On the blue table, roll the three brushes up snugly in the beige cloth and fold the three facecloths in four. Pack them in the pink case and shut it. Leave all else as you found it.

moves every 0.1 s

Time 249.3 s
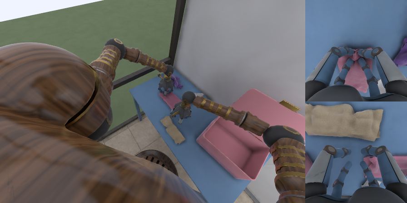C558 R554706342500600500517500598047t500466679i534500679m500533679r466500679e629609273 L531715412500600500515500599026t500521679i523501679m501475679r477501679e449584385 E535558

L501502496t500494500i494499500m499505500r506499500
L501503496t500493499i494499499m499506499r506500499
Lt500498499i493499499m499506500r507500499
L501503496i496500499m500501500r507500499
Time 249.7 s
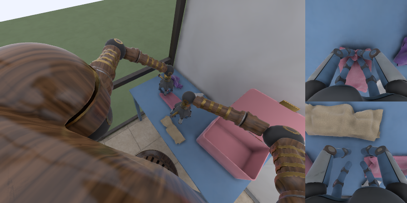C558 R554706342500600500517500598047t500466679i534500679m500533679r466500679e629609273 L531715411500600500515500599020t500519680i519500680m501479680r481500680e449584385 E535558

Lt500497499i498500499m500502499r502500499
Lt500493497i494499496m499506496r506500496
Lt500490496i489499494m499510495r510500494
Lt500490495i487500493m499512494r512500493
Li488500494
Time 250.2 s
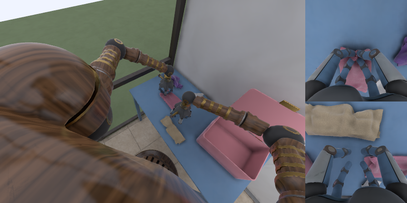C558 R554706342500600500517500598047t500466679i534500679m500533679r466500679e629609273 L531715411500600500515500599015t500516679i517500678m500482677r484499678e449584385 E535558

hold
hold
L500496496e504501500
L499490495e501495501
L499485495r510501495e499495501
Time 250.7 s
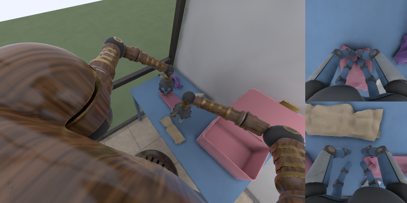C558 R554706341500600500517500598047t500466679i534500679m500533679r466500679e629609273 L531713410500600500515500599013t500516679i516500678m500483677r484499678e449582385 E535558

L499483496e499494501
L499482496e499494501
L499483497e500494501
L500483496
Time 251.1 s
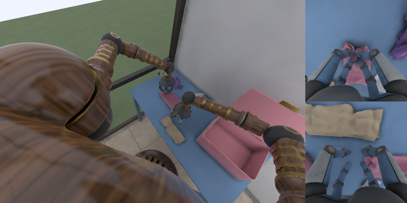C558 R554706341500600500517500598047t500466679i534500679m500533679r466500679e629609273 L531706409500600500515500599013t500516679i516500678m500483677r484499678e446577386 E535558

L500483497
L499484496
L499485496
L500489497
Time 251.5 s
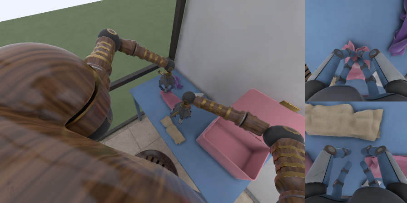C558 R554706341500600500517500598047t500466679i534500679m500533679r466500679e629609273 L530700407500600500515500599013t500516679i516500678m500483677r484499678e444573386 E535558

L500495499
hold
hold
hold
R500496499500498500500 L497488496
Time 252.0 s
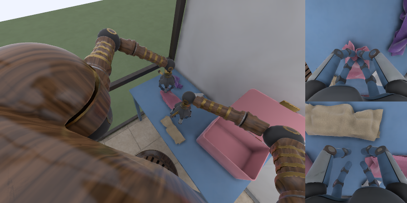C558 R554706341500600500517500598047t500466679i534500679m500533679r466500679e629609273 L530700408500600500515500599013t500516679i516500678m500483677r484499678e444572386 E535558

R501493500500495500500 L493479494e495487501
R501491501501494500500 L492475493
R500492501501493500500 L493476493
R500492501500493500500 L493476493
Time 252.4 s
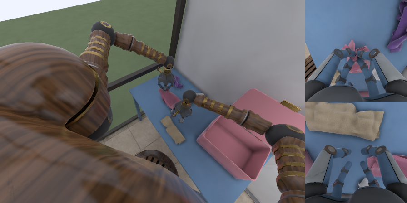C558 R555703342500600500509500600047t500466679i534500679m500533679r466500679e630607274 L527690405500600501515499599013t500516679i516500678m500483677r484499678e439564386 E535558

R500492501500494500500 L492476493
R501492501500494500500 L492476493500501500500
R501492500500494500500e498499502 L492476494e494487499
R501492500500494500500e499492505 L493476493e495487499
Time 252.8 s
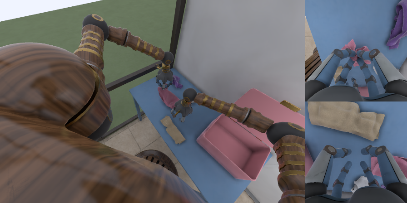C558 R555700343500600500499500600047t500466679i534500679m500533679r466500679e631605275 L524681403500600501515499599013t500516679i516500678m500483677r484499678e434557385 E535558

R501492501500493500500 L492476493e493487498
R501492503500492500500 L490479494
R502492504500491500500 L488480496499501500500
R503491506500489500500 L485480497
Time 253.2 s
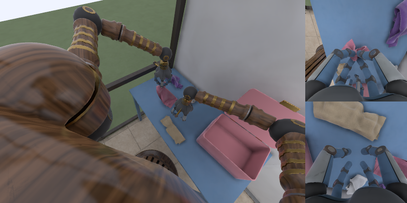C558 R555697345500600500487500599047t500466679i534500679m500533679r466500679e631601277 L519672401500600500516500599013t500516679i516500678m500483677r484499678e428550383 E535558

R503491507500488500500 L483481497
R503491507500487500500 L482482497
R504491507501487500500 L483482497
R504490507501488500500 L483482497e490489495
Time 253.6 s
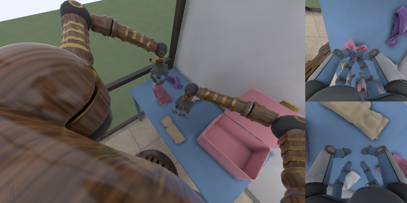C558 R557695348500600500470500595047t500466679i534500679m500533679r466500679e631597279 L513665401501600500516500599013t500516679i516500678m500483677r484499678e420545380 E535558

R504490507500488500500 L483482497
R503491507500487500500 L482482497
R503492508500487500500e496493508 L481485498
R503492509500487500500e496490509 L480489500
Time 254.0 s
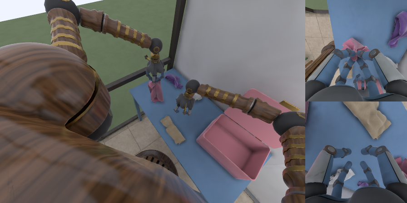C558 R558692352500600500452500588047t500466679i534500679m500533679r466500679e631593282 L505659400501600500516500599013t500516679i516500678m500483677r484499678e413539376 E535558

R502492510500487500500 L478493501
R502493510500487500500 L477495502
R502493510501487500500 L476496501500501501500e487498493
R502493509501487500500 L477496501e488497493
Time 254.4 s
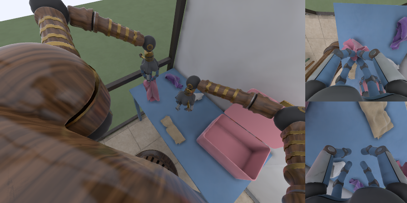C558 R559688357500600500433500574047t500466679i534500679m500533679r466500679e629589284 L494656401500600500517500599013t500516679i516500678m500483677r484499678e405536372 E535558

R503493509500487500500 L477495502e486499492
R502493510500486500500 L477495502e484500491
R502493509500487500500 L478495501e487501492
R502495505500493500500 L486496500e493502496
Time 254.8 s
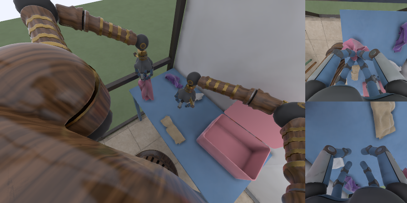C558 R560686362500600500419500559047t500466679i534500679m500533679r466500679e628586287 L483655403500600500517500598013t500516679i516500678m500483677r484499678e398534367 E535558

R501497501501498500500 Le500504501
L501498499
hold
hold
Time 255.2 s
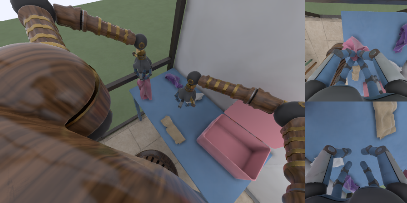C558 R561686363500600500418500558047t500466679i534500679m500533679r466500679e628586287 L482655403500600500517500598013t500516679i516500678m500483677r484499678e397534367 E535558

hold
hold
hold
hold
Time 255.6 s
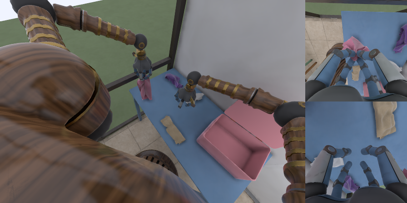C558 R560686363500600500418500558047t500466679i534500679m500533679r466500679e628586287 L482655403500600500517500598013t500516679i516500678m500483677r484499678e397534366 E535558

L500497498
hold
hold
hold
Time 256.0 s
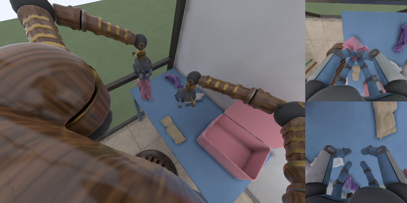C558 R560686363500600500418500558047t500466679i534500679m500533679r466500679e628586287 L482654403500600500517500598013t500516679i516500678m500483677r484499678e397534366 E535558

L501498498
hold
hold
R500498498
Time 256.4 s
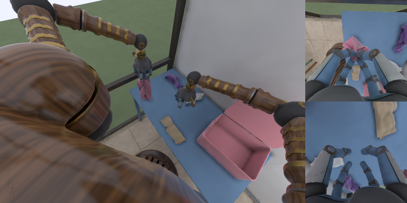C558 R560686363500600500418500558047t500466679i534500679m500533679r466500679e628586287 L482654403500600500517500598013t500516679i516500678m500483677r484499678e397534366 E535558

hold
hold
hold
hold
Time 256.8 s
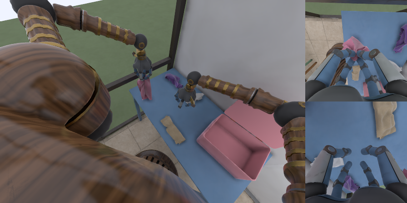C558 R560686363500600500418500558047t500466679i534500679m500533679r466500679e628586287 L482654403500600500517500598013t500516679i516500678m500483677r484499678e397534366 E535558

hold
hold
hold
hold
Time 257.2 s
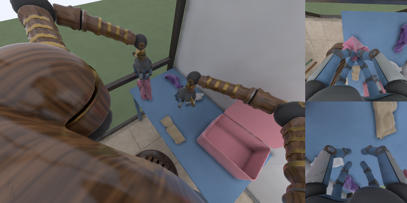C558 R560686363500600500418500558047t500466679i534500679m500533679r466500679e628586287 L482654403500600500517500598013t500516679i516500678m500483677r484499678e397534366 E535558

hold
hold
hold
hold
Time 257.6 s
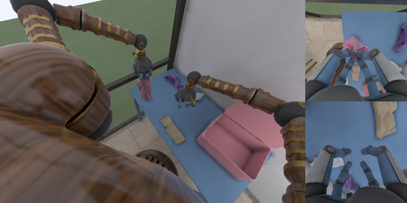C558 R560686363500600500418500558047t500466679i534500679m500533679r466500679e628586287 L482654403500600500517500598013t500516679i516500678m500483677r484499678e397534366 E535558

hold
hold
L503504494500499500500
L505511491500497500500
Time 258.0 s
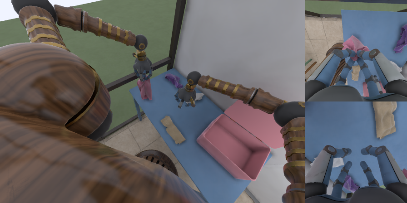C558 R560686363500600500418500558047t500466679i534500679m500533679r466500679e628586287 L483656402500600500516500599013t500516679i516500678m500483677r484499678e397535367 E535558

L507514489500496500500
L507514489500495500500e508512508
L507513489501496500500e509511508
L507513489e506514507
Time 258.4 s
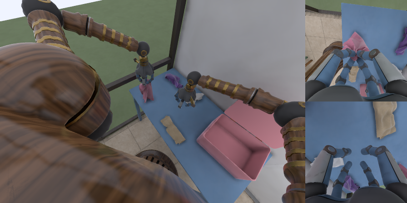C558 R560686363500600500418500558047t500466679i534500679m500533679r466500679e628586287 L486663397500600500510500600013t500516679i516500678m500483677r484499678e400539369 E535558

L506513489500499500500e506515507
L506513489e507514507
L507513490e507514507
L507514489e508515507
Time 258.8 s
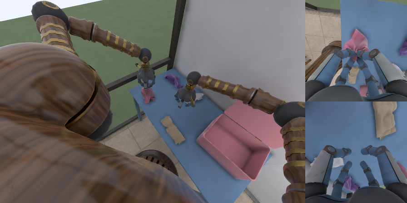C558 R560686363500600500418500558047t500466679i534500679m500533679r466500679e628586287 L489671393500600500509500600013t500516679i516500678m500483677r484499678e402544372 E535558

L507513489
L507512489
L507513489
L506514489
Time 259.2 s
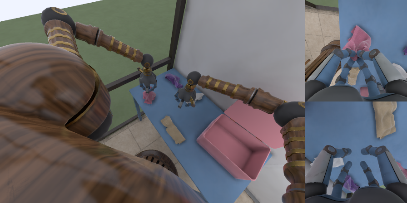C558 R560686363500600500418500558047t500466679i534500679m500533679r466500679e628586287 L492677389500600500509500600013t500516679i516500678m500483677r484499678e405549374 E535558

L506513490
L507513489
L507513488500501500500
L507512488500502500500
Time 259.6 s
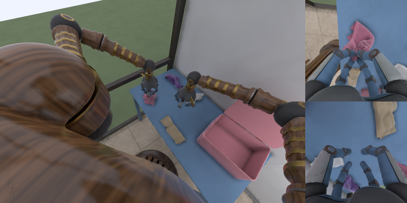C558 R560686363500600500418500558047t500466679i534500679m500533679r466500679e628586287 L494683385500600500510500600013t500516679i516500678m500483677r484499678e407555375 E535558

L508511488501503499500e510514505
L507512488501503500500e511512506
L507512488500503500500
L508512489500503500500
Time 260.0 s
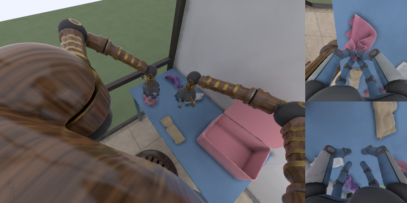C558 R560686363500600500418500558047t500466679i534500679m500533679r466500679e628586287 L497689381500600500514500599013t500516679i516500678m500483677r484499678e411559377 E535558

L508512489500503500500
L507511489500502500500
L504506492
hold
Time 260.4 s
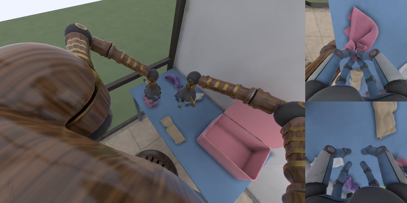C558 R560686363500600500418500558047t500466679i534500679m500533679r466500679e627586287 L500695377500600500517500599013t500516679i516500678m500483677r484499678e414564378 E535558

hold
hold
R502499502500499500500 L503488497
R505499505500498500500 L505478495
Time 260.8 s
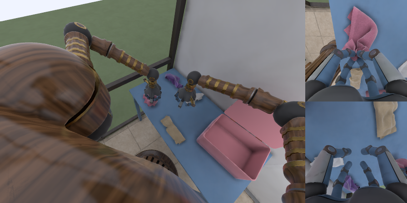C558 R561686364500600500418500557047t500466679i534500679m500533679r466500679e627586287 L501692376500600500517500598013t500516679i516500678m500483677r484499678e414563378 E535558

R506498505500497500500 L505475494
R505498504500497500500 L504476493
R505498505500497500500 L504475494
R505498506500497500500 L504475493e503486501
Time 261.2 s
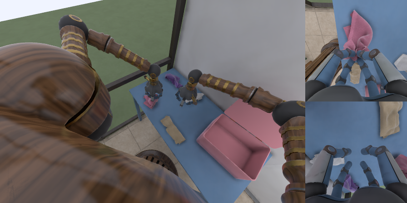C558 R563686367500600500415500553047t500466679i534500679m500533679r466500679e627586288 L502681374500600500517500599013t500516679i516500678m500483677r484499678e413556378 E535558

R505498505 L505476493500501500500e504487501
R505498505501498500500 L506476493e503489501
R506498506501496500500 L506477492e504490501
R505498506500495500500 L507478490e506489502
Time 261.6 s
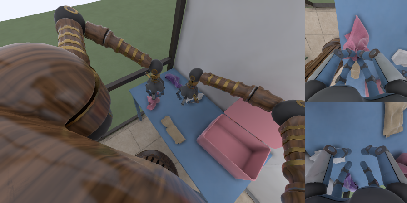C558 R565686370500600500413500549047t500466679i534500679m500533679r466500679e626585289 L505672371500600500518500598013t500516679i516500678m500483677r484499678e414549378 E535558

R505499505500494500500 L508479489
R506497506501494500500 L508478489
R506498506501494500500 L508480487
R506498506500494500500 L509479487
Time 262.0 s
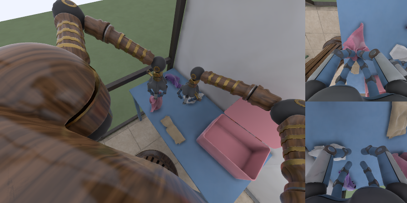C558 R568686372500600500409500541047t500466679i534500679m500533679r466500679e625585289 L508664367500600500518500598013t500516679i516500678m500483677r484499678e416544379 E535558

R506498506500495500500 L509479488
R505498506500495500500 L508480489
R503498503 L505487492
hold
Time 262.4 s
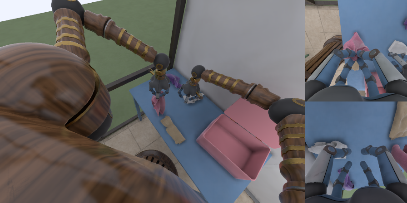C558 R570686375499600499406500535047t500466679i534500679m500533679r466500679e624585290 L511657363500600500518500598013t500516679i516500678m500483677r484499678e418540379 E535558

hold
hold
hold
hold
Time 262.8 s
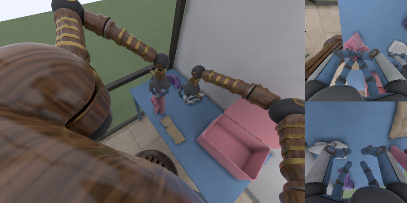C558 R570686375500600500406500535047t500466679i534500679m500533679r466500679e624585290 L511657363500600500518500598013t500516679i516500678m500483677r484499678e418540379 E535558

hold
hold
hold
hold
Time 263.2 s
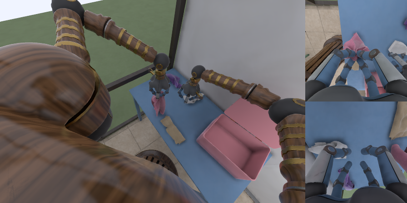C558 R570686375500600500406500535047t500466679i534500679m500533679r466500679e624585290 L511657363500600500518500598013t500516679i516500678m500483677r484499678e418540379 E535558

hold
hold
hold
hold
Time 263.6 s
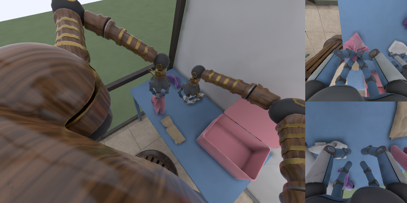C558 R570686375500600500406500535047t500466679i534500679m500533679r466500679e624585290 L511657363500600500518500598013t500516679i516500678m500483677r484499678e418540379 E535558

hold
hold
hold
L497503503e500504501
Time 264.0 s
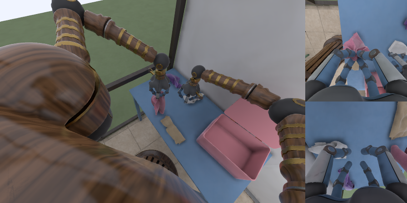C558 R570686375500600500406500535047t500466679i534500679m500533679r466500679e624585290 L511657364500600500518500598013t500516679i516500678m500483677r484499678e418540379 E535558

L494508508e497507500
Re497500502 L492511510e495510499
L492510510e496510500
L491507511
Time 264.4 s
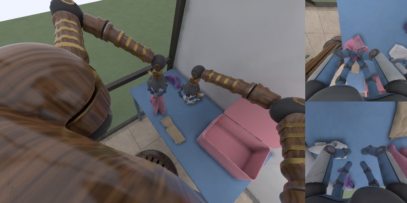C558 R570686375500600500406500535047t500466679i534500679m500533679r466500679e624584291 L507663369500600500518500598013t500516679i516500678m500483677r484499678e416542378 E535558

L491506512
L491505512
L490504513
L490504513
